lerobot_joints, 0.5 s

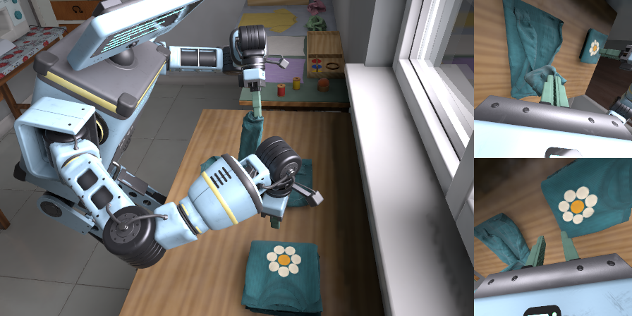R joints 111 47 -64 86 88 -101 49, 580 -295 136, 0 17 -99, -21 -96 -16, 32. L joints 109 21 -51 103 -95 95 -105, 505 9 232, 10 -49 -87, -4 -87 49, 2. Torso joints 323. Base. Camera 605 -885 798, -15 76 -63, 99 14 -6
{"right_j1.pos": 110.7, "right_j2.pos": 46.9, "right_j3.pos": -63.5, "right_j4.pos": 85.6, "right_j5.pos": 88.4, "right_j6.pos": -101.3, "right_j7.pos": 49.2, "right_grip.pos": 29, "left_j1.pos": 108.9, "left_j2.pos": 20.9, "left_j3.pos": -51.2, "left_j4.pos": 103.1, "left_j5.pos": -95.3, "left_j6.pos": 95.4, "left_j7.pos": -104.7, "left_grip.pos": 2, "t1.pos": 322.8, "forward.pos": 0.0, "left.pos": 0.0, "turn_left.pos": 0.0}

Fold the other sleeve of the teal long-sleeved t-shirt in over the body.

{"right_j1.pos": 110.8, "right_j2.pos": 46.9, "right_j3.pos": -63.6, "right_j4.pos": 85.6, "right_j5.pos": 88.4, "right_j6.pos": -101.3, "right_j7.pos": 49.2, "right_grip.pos": 29, "left_j1.pos": 99.9, "left_j2.pos": 31.3, "left_j3.pos": -47.5, "left_j4.pos": 107.3, "left_j5.pos": -91.7, "left_j6.pos": 92.0, "left_j7.pos": -112.5, "left_grip.pos": 0, "t1.pos": 322.8, "forward.pos": 0.1, "left.pos": 0.0, "turn_left.pos": 0.0}
